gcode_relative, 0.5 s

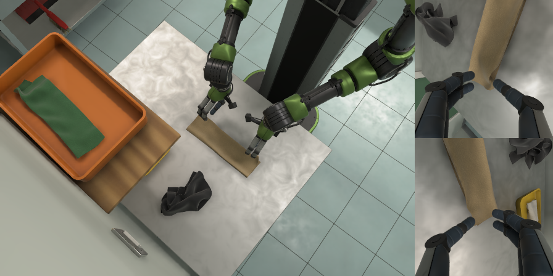R 380 -99 889, 54 0 -84, 83 -18 53, 30, tips 0 -24 145, 12 23 146, -12 23 147. L 375 108 889, 54 1 -84, -82 -22 -52, 32, tips 0 25 145, 12 -24 146, -12 -25 147. Base. Camera 729 210 2141, -21 -19 -96, -66 75 0

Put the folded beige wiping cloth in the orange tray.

T1 G91 G1 X1.0 Y-0.5 Z4.7 A0.9 B1.5 C-1.4 S30.6
T2 G91 G1 X2.0 Y0.6 Z5.3 A-0.8 B1.0 C1.2 S32.3
